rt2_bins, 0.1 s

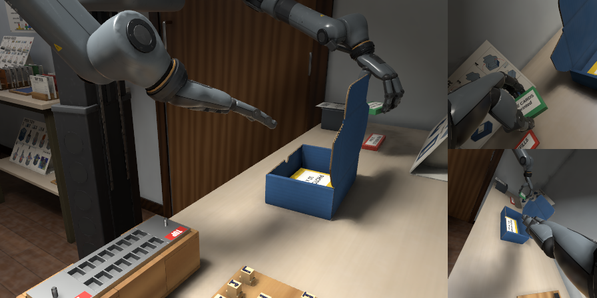R 369 -302 171, 11 13 -99, 63 75 17, 28, tips 58 103 74, 33 142 96, 6 153 101, -22 144 97. L 639 200 153, 0 0 -100, -87 49 0, 53, tips 17 -12 124, 27 -81 125, 6 -82 124, -16 -82 121. Base. Camera 577 -831 376, -32 88 -34, 94 33 -1

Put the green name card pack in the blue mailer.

0 128 128 128 128 128 128 179 128 128 128 128 128 128 128 128 128 128 128 128 113 130 127 128 129 114 153 128 128 128 128 128 128 128 128 128 128 128 128 128 128 128
